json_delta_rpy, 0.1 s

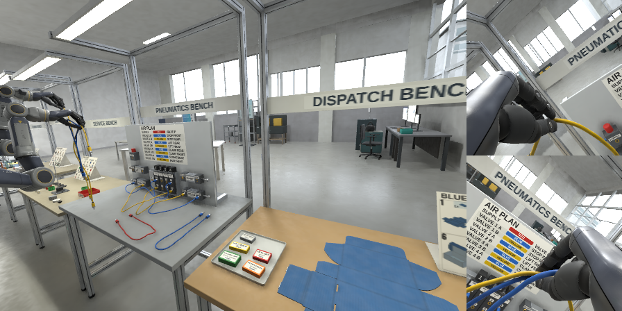R 574 0 1412, 67 0 -74, 74 0 67, 0, tips 11 42 124, 18 54 126, 4 57 124, -13 50 122, -28 51 109. L 621 343 1541, 67 0 -74, -74 0 -67, 0, tips 17 -40 126, 22 -55 127, 4 -54 123, -13 -49 122, -27 -51 109. Base. Camera 124 -1255 1416, 82 53 -19, 53 -84 -6

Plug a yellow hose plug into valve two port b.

{"right": {"grip": 0.01}, "base": {"forward": 0.1, "left": 0.3, "turn_left": 0.0}}
